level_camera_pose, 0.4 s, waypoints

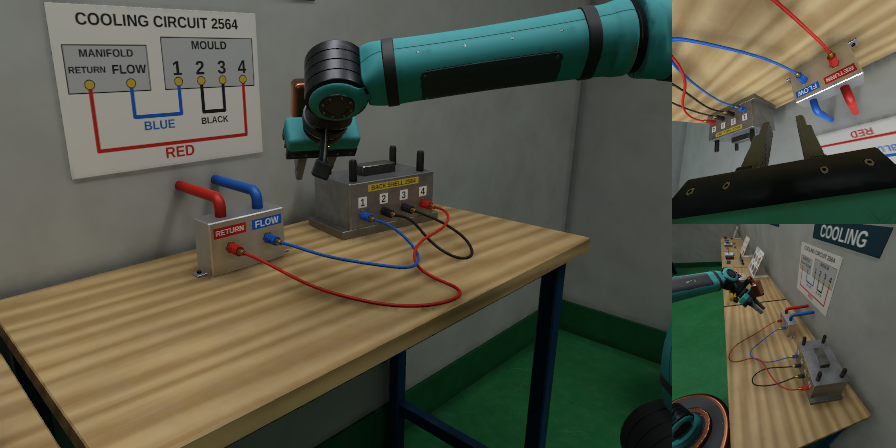R -44 177 908, -19 68 71, -97 -1 -26, 34. Camera 383, 0 29 96, 100 2 0
R489544477481568571403499474034

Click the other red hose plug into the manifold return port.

done
